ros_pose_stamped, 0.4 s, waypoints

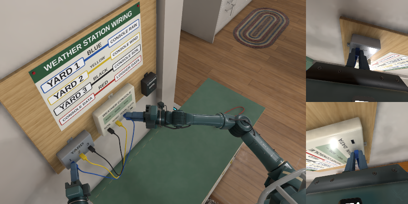R 722 14 440, 82 58 -1, 0 -1 -100, 12. L 722 309 440, 82 -58 0, 0 0 100, 12. Base. Camera 257 415 1304, 39 -48 -79, -78 -63 -1
right_pose: {position: {x: 0.7218, y: 0.0137, z: 0.4402}, orientation: {x: -0.631, y: 0.325, z: -0.325, w: 0.625}}
right_gripper: {position: 0.0117}
left_pose: {position: {x: 0.7224, y: 0.3085, z: 0.4399}, orientation: {x: 0.628, y: 0.325, z: 0.327, w: 0.627}}
left_gripper: {position: 0.0117}
base: {forward: 0.0000, left: 0.0000, turn_left: 0.000}

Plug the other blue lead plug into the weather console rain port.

right_pose: {position: {x: 0.7189, y: 0.0124, z: 0.4413}, orientation: {x: -0.631, y: 0.326, z: -0.325, w: 0.624}}
right_gripper: {position: 0.0227}
left_pose: {position: {x: 0.7185, y: 0.3094, z: 0.4401}, orientation: {x: 0.630, y: 0.325, z: 0.323, w: 0.626}}
left_gripper: {position: 0.0227}
